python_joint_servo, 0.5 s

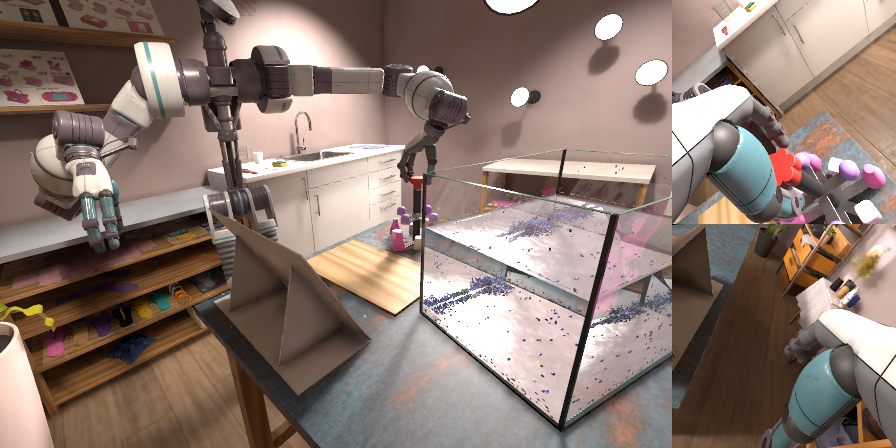R joints -2 44 14 140 38 -87 25, 447 -362 252, 0 0 -100, 100 0 0, 119, tips 21 -14 152, 30 130 154, 6 130 155. L joints 92 74 -97 97 105 -107 -149, 467 529 240, 0 -1 -100, 99 13 0, 59, tips 21 -19 153, 30 -98 155, 6 -98 155. Torso joints 552. Camera 1262 -199 470, -84 42 -34, 47 88 -7
right.servo_j([-0.041, 0.774, 0.242, 2.450, 0.669, -1.520, 0.444])
right.gripper.move(0.119)
right.move_thumb(0.021, -0.014, 0.152)
right.move_index(0.030, 0.130, 0.154)
right.move_middle(0.006, 0.130, 0.155)
left.servo_j([1.608, 1.300, -1.691, 1.699, 1.834, -1.866, -2.593])
left.gripper.move(0.059)
left.move_thumb(0.021, -0.019, 0.153)
left.move_index(0.030, -0.098, 0.155)
left.move_middle(0.006, -0.098, 0.155)
torso.move(0.552)

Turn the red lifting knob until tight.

right.servo_j([-0.049, 0.771, 0.236, 2.443, 0.664, -1.515, 0.440])
left.servo_j([1.521, 1.450, -1.628, 1.661, 2.154, -1.461, -1.895])
left.gripper.move(0.057)
left.move_thumb(0.021, -0.020, 0.153)
left.move_index(0.030, -0.097, 0.155)
left.move_middle(0.005, -0.097, 0.155)
torso.move(0.555)
